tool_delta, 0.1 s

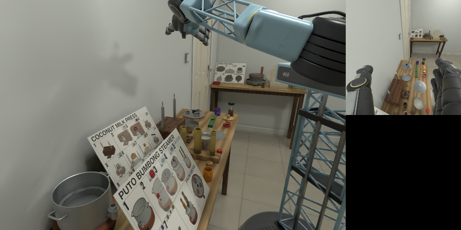R 68 -20 1045, 11 33 94, 98 12 -15, 152, tips 0 -92 176, 30 90 178, 0 90 178, -30 90 178. Base. Camera 605, 0 34 94, 100 1 0

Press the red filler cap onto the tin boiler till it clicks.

R500500500500500500500 B510500444
